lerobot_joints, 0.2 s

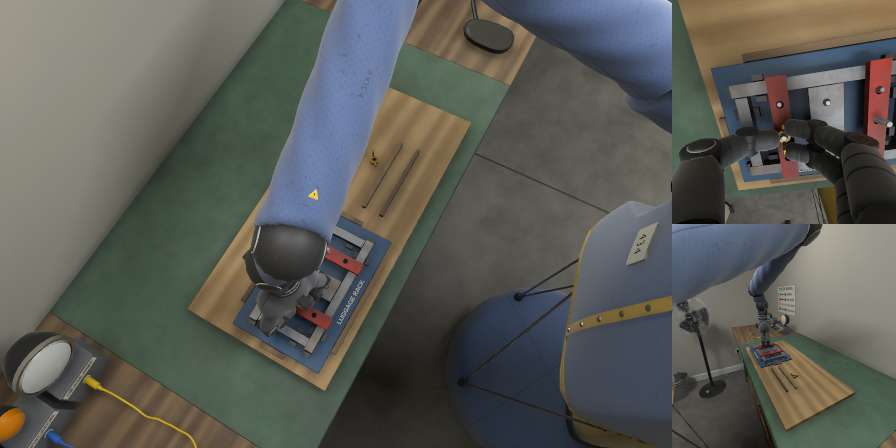R joints 118 4 -113 105 -63 21 -57, 653 158 54, 0 0 -100, -39 -92 0, 4, tips 0 -16 159, 15 9 161, -15 11 161. Torso joints 544. Base. Camera 470 321 992, 16 -33 -93, -95 -32 -5
{"j1.pos": 117.6, "j2.pos": 3.8, "j3.pos": -113.4, "j4.pos": 104.7, "j5.pos": -62.6, "j6.pos": 21.0, "j7.pos": -56.5, "grip.pos": 3, "thumb_x.pos": 0.0, "thumb_y.pos": -16.3, "thumb_z.pos": 158.9, "index_x.pos": 15.2, "index_y.pos": 8.9, "index_z.pos": 160.6, "middle_x.pos": -15.2, "middle_y.pos": 11.3, "middle_z.pos": 160.7, "t1.pos": 544.0, "forward.pos": 0.0, "left.pos": 0.0, "turn_left.pos": 0.0}

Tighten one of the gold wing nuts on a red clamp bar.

{"j1.pos": 117.1, "j2.pos": 4.0, "j3.pos": -112.8, "j4.pos": 104.6, "j5.pos": -63.6, "j6.pos": 20.6, "j7.pos": -50.8, "grip.pos": 0, "thumb_x.pos": 0.0, "thumb_y.pos": -2.4, "thumb_z.pos": 150.4, "index_x.pos": 15.2, "index_y.pos": -1.7, "index_z.pos": 153.8, "middle_x.pos": -15.2, "middle_y.pos": -2.0, "middle_z.pos": 153.3, "t1.pos": 543.9, "forward.pos": 0.0, "left.pos": -0.1, "turn_left.pos": 0.0}
